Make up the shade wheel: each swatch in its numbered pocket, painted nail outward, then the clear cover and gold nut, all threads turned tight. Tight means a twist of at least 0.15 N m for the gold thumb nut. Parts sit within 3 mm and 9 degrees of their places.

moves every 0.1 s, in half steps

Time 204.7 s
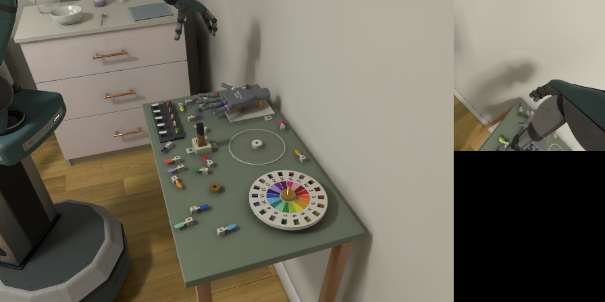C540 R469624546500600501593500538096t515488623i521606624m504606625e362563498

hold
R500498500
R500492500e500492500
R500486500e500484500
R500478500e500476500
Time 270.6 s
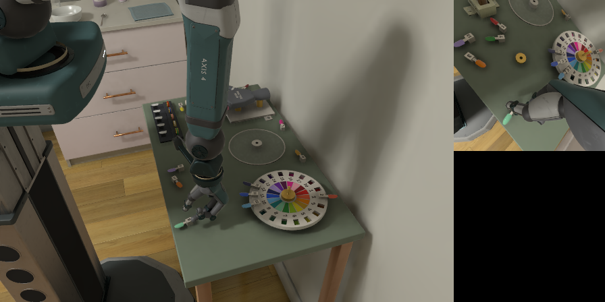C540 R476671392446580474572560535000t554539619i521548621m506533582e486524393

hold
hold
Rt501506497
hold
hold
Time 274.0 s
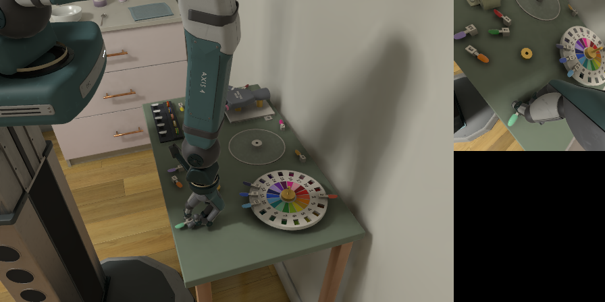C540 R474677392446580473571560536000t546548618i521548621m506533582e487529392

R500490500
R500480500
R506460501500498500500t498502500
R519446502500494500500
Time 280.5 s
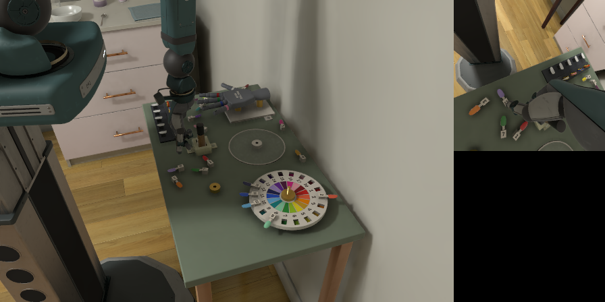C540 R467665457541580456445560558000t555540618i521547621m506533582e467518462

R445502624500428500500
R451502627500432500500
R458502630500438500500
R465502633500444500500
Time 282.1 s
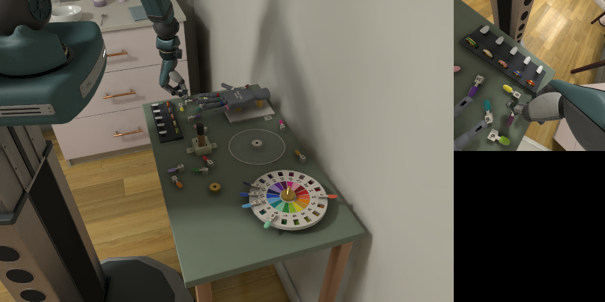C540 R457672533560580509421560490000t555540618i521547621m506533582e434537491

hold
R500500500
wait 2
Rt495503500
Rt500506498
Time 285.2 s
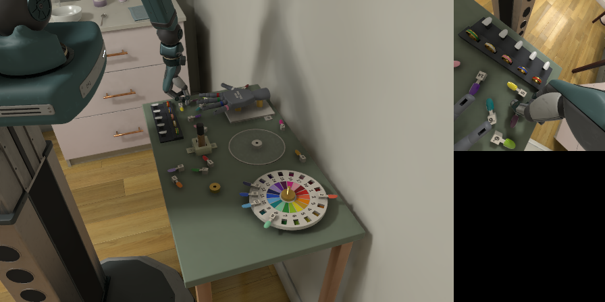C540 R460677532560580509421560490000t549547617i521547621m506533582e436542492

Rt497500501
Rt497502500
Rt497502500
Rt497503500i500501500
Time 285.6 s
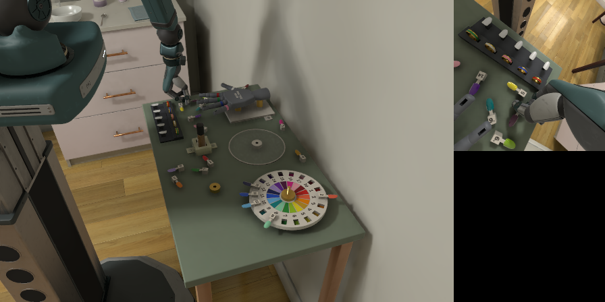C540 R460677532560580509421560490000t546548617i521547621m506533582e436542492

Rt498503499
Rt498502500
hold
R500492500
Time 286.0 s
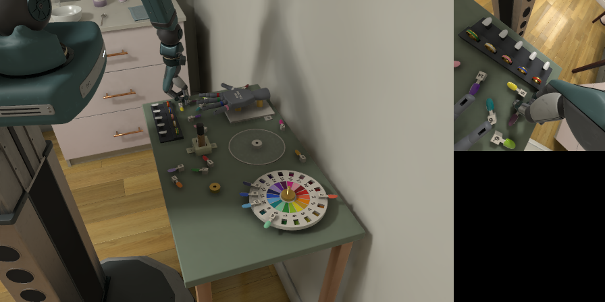C540 R460676532560580509421560490000t546550617i521548621m506533582e436541492

R500482500t499500501i500499500
R500472500
R501466498500502500500
R502452496500504500500
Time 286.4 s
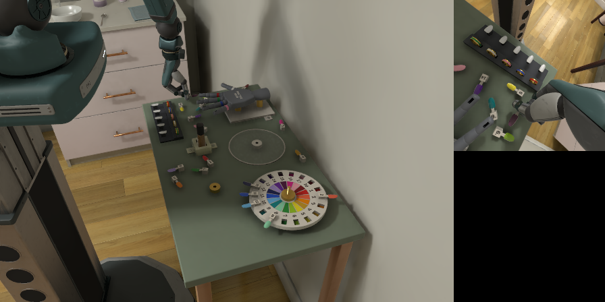C540 R460670532560580508421561490000t546549618i521547621m506533582e435537491

R506442492500512500500
R518440475499534502500
R531446459499558502500
R543458447499578502500
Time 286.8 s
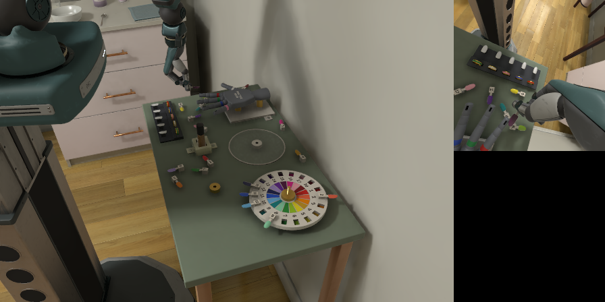C540 R464658525559580490422560515000t546549618i521547621m506533582e437525487

R550472437499592502500
R554484432500598500500
R556488433500602500500
R557492431500604500500
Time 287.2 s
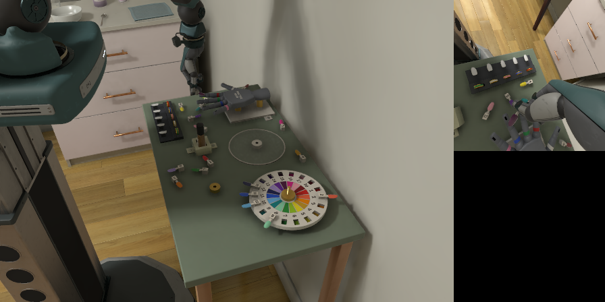C540 R475655510537580453451560563000t546549618i521547621m506533582e447520480

R558494429500606500500
R559496426500606500500
R560496424500608500500
R560496424500608500500
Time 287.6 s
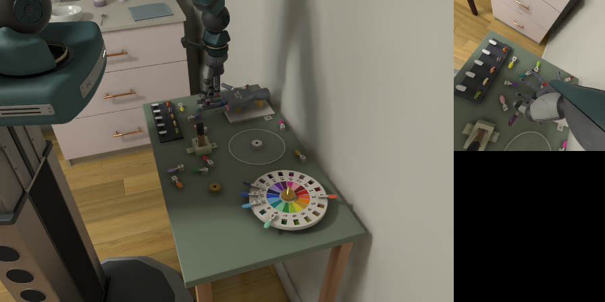C540 R486654493493580441510560579000t546549618i521547621m506533582e459518470

R558498423500608500500
R558498418500610500500
R558500418500610500500
R557500416500610500500
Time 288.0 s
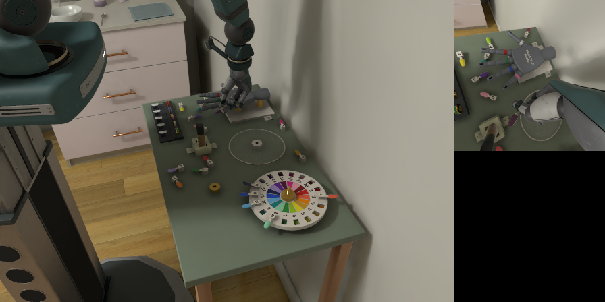C540 R496654477452580464564560547000t546549618i521547621m506533582e470516457

R555500415500610500500
R553500414500608500500
R549502414500608500500
R548504416500606500500
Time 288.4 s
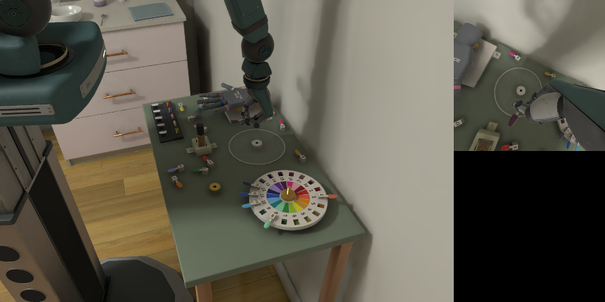C540 R507654460441580510579560486000t546549618i521547621m506533582e478515442

R546504415500606500500
R543506416500604500500
R543508418500602500500
R539512421500596500500
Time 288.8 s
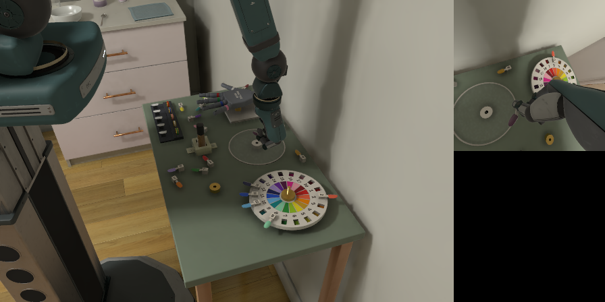C540 R517655444464580548547560436000t546549618i521547621m506533582e482516429

R536516428500590500500
R531524439500578500500
R525532452500562500500
R517538471500540500500
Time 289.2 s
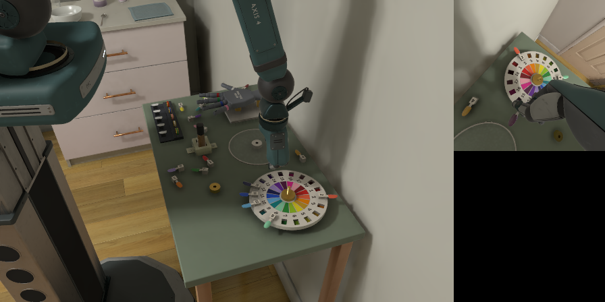C540 R524661432493580560509560421000t546549618i521547621m506533582e486520420

R509540484500520500500
R502532495501508498500
R501522498
R500512500500500500500
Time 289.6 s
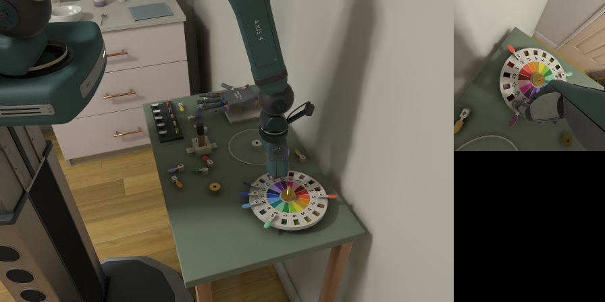C540 R525667431497580560504560420000t546549618i521547621m506533582e488526419

R500506500
hold
hold
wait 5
R499502502500502500500
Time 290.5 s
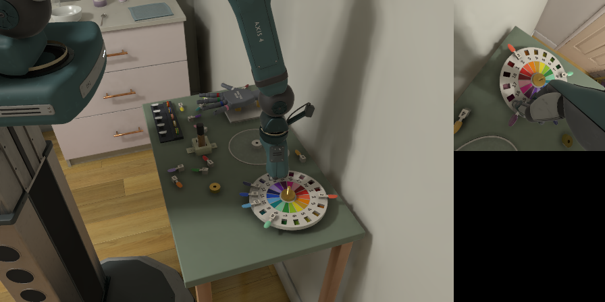C540 R525668431496580560504560420000t546549618i521547621m506533582e489527419

R500504504500504500500
R501506503
R502508501
R497506501
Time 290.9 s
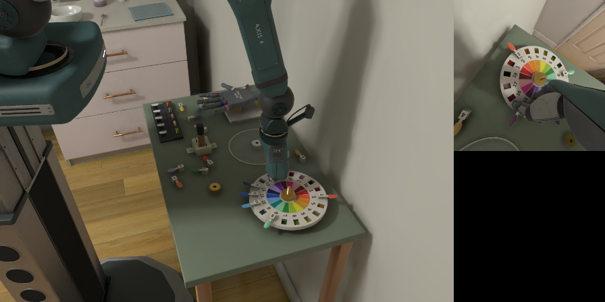C540 R525669432497580560503560420000t546549618i521547621m506533582e489528420

R496504500
R498502499
R503502499
R502502501
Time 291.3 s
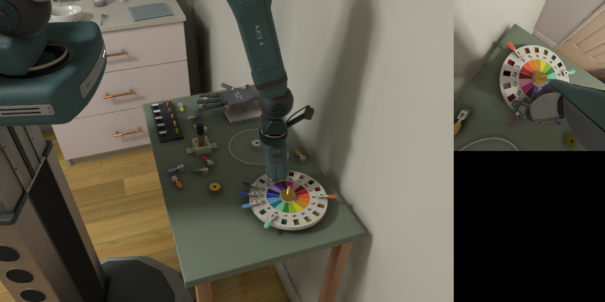C540 R525670432497580560503560420000t546549618i521547621m506533582e489528420

R497502501
R497502501
hold
hold
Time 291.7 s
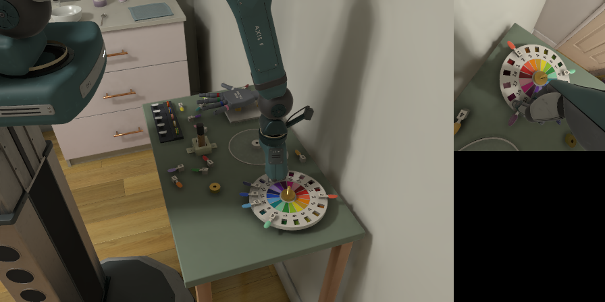C540 R525670432497580560503560420000t546549618i521547621m506533582e489529420

hold
Rt502496501i500501500
hold
Rt502496501
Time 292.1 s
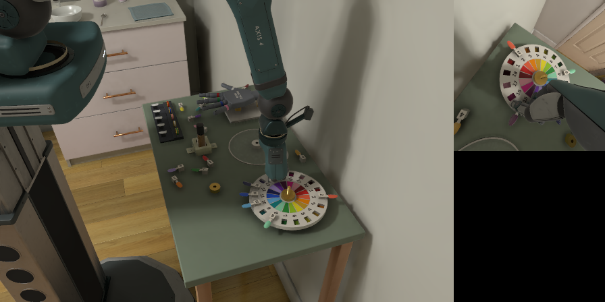C540 R525670432497580560503560420000t548546619i521548621m506533582e489529420

Rt502496501
Rt501496501
Rt501496501
Rt501497501i500499500
Rt501497501
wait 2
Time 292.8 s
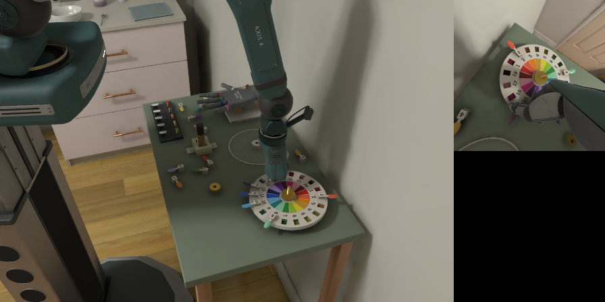C540 R525670432497580560503560420000t550540620i521547621m506533582e489529420

R500492500t505500498
R500482500t505500498
R500472500
R499464502500498500500
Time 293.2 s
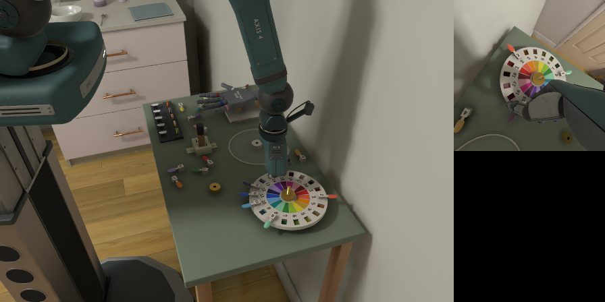C540 R525666432497580560503560420000t555540619i521547621m506533582e488526420

R494458515500484500500
R488458532500468500500
R479466557500448500500
R472476577500428500500
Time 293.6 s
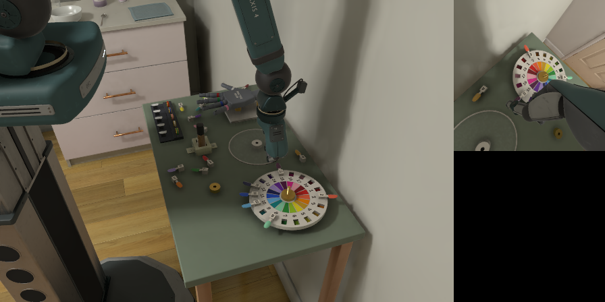C540 R521658441481580557526560424000t555540618i521547621m506533582e485518424

R467486595500410500500
R463490604500400500500
R460494609500396500500
R459496613500394500500
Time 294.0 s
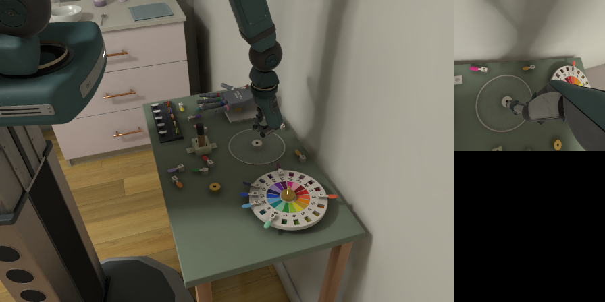C540 R513656459450580534566560455000t555540618i521547621m506533582e481517438

R456498614500392500500
R454498615500392500500
R451500616500392500500
R449502615500392500500
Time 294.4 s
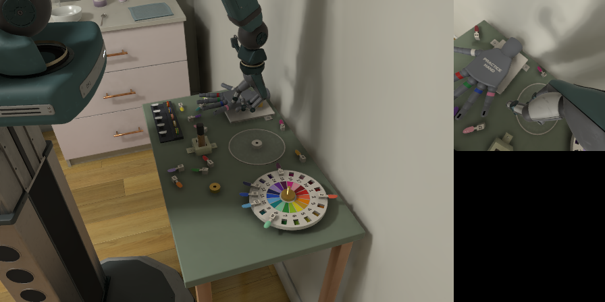C540 R503656482441580488578560515000t555540618i521547621m506533582e474521455

R447502614501392498500
R445504614501392498500
R444506611500392500500
R443510608500394500500
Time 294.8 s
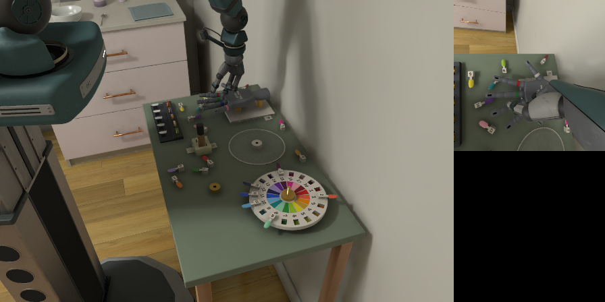C540 R493656504467580450544560567000t555540618i521547621m506533582e464527470

R446514603500400500500
R450520594501408498500
R459532574501426498500
R469542554500446500500
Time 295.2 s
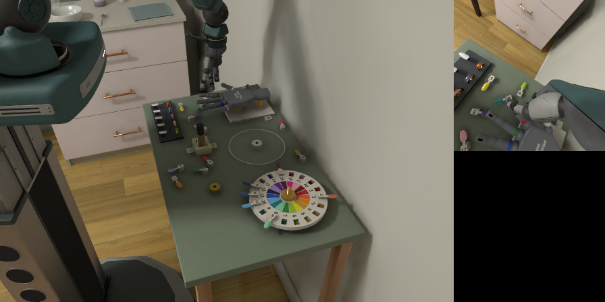C540 R484661523505580440493560580000t555540618i521547621m506533582e454537482

R484548532500468500500
R494544515501486498500
R496540498t498502500
R498542490t496511498
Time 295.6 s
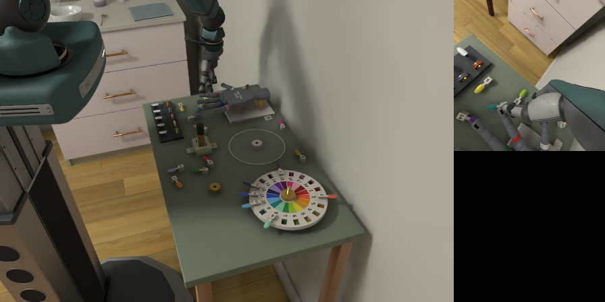C540 R482667530514579441481561577000t558529620i521547621m506533582e451546485

R498540484503500499500t497521495
R498538479t494532491
Rt493534490
Rt492535489
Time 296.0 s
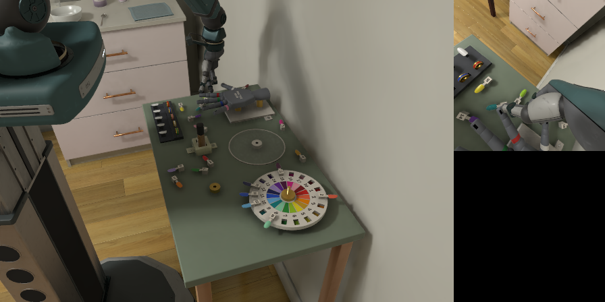C540 R482667530513578439480562576000t559530619i521547621m506533582e451549485

Rt491536488
Rt491536487
Rt494518492
Rt502492504
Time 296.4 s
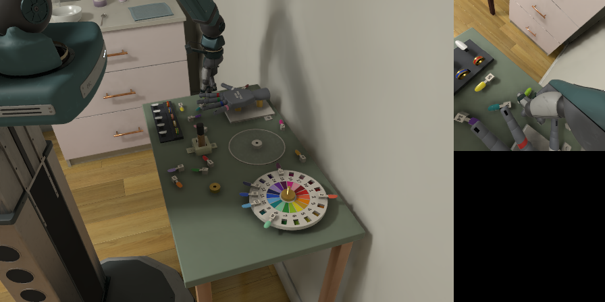C540 R482672528514580441481561577000t550565608i521547621m506533582e452549485

Rt504484508
Rt505484507
Rt503490504
hold
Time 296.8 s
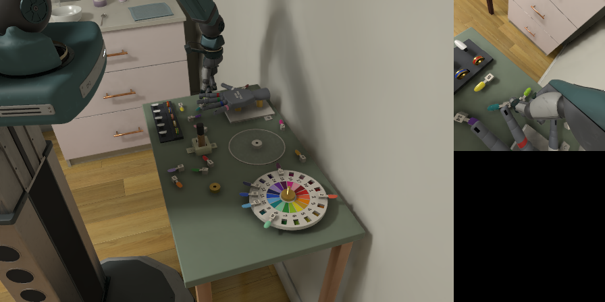C540 R482672528515580442481560578000t555547616i521547621m506533582e452548485

hold
Rt500499500
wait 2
R498506499503500499500t500499500
R497516501505500498500
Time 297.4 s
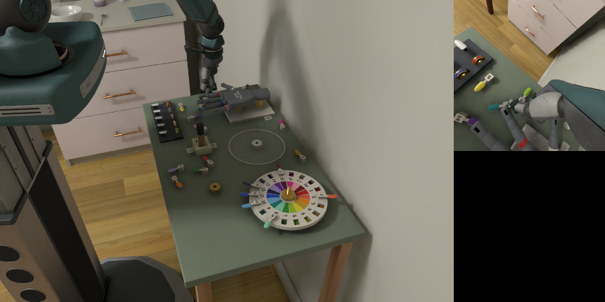C540 R482672528515580443481559578000t555546616i521547621m506533582e452548485

R496526505t500499500
R495530507t500499500
R496532505t500499500
R497540497t500499500
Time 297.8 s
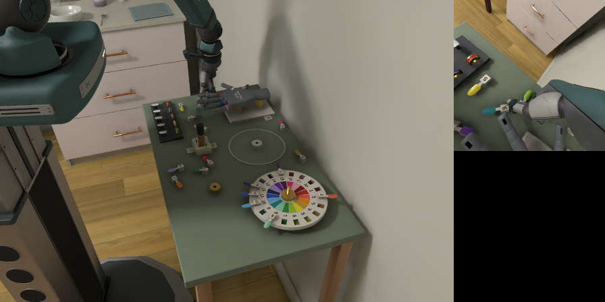C540 R481676530515581443482559579000t559543615i521547621m506533582e451553485

R499528497t500499500
R494518493i500502501
Ri500502501
R495516491500500500500
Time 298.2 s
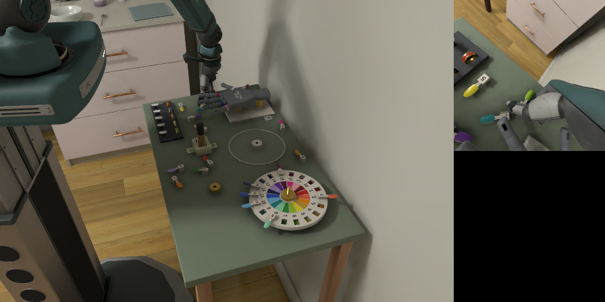C540 R480679530515581444482558579000t558540616i520540618m506533582e451555485

R495516491i500502501
Rt499503500
Rm500501501
hold
Rt498498501i500502501
hold
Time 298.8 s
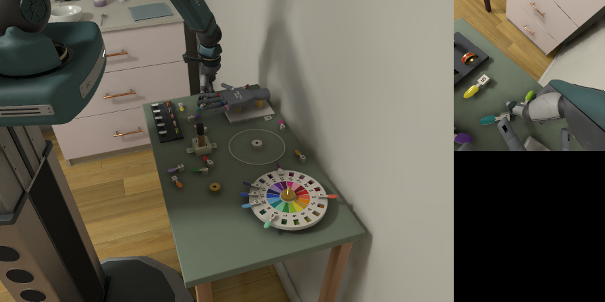C540 R480680530515581443482559579000t558538617i520539617m506533582e451555485

hold
Rm500501501
Rt499500500i500502501
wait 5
Rt500499500i500502501m500500501
Rt499499501m500500499
Rt498499501m500501500
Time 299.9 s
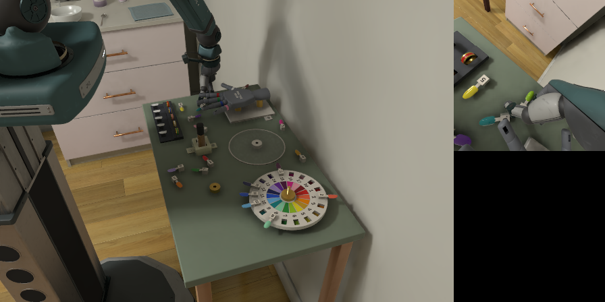C540 R480680530516582444483558580000t558535617i520538616m506532581e451555486

Rm500501500
Ri500502501
Rm499501502
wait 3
Ri500506505m501501502
hold
Rt498500501i500508506m501502503
Rt498500501i500512507
Ri500515508m499503503
Ri500518508
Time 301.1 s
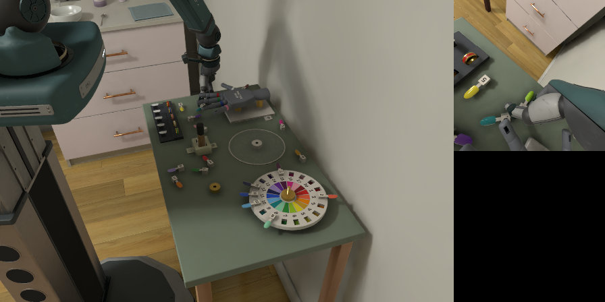C540 R480680530516582444482558580000t555534618i520538618m507533582e451555486

Rt501500500i500510505m499500499
Rt501500500i500515507m499499498
Ri500518508
Rm499499499
Ri499518508
Rm501500501
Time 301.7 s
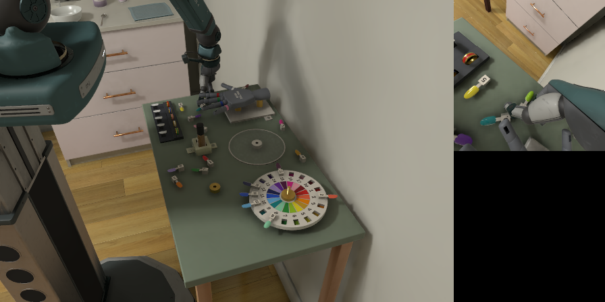C540 R480680530516581444482558579000t556534618i520538618m505531580e451555486

hold
Rm501501501
Ri500518508
Ri501518508
Ri502518508m500501501
hold
Rt499485501i502515507
Rt503493500i501516508
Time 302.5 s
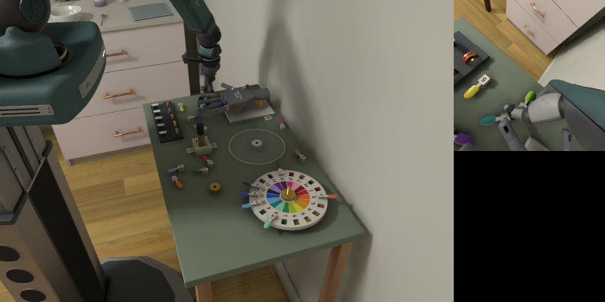C540 R480680530516581444482558579000t556528619i520538618m506532581e451555486

Rt499514498i500516507
Ri499516507
Ri498517508m499500500
Rt498515496
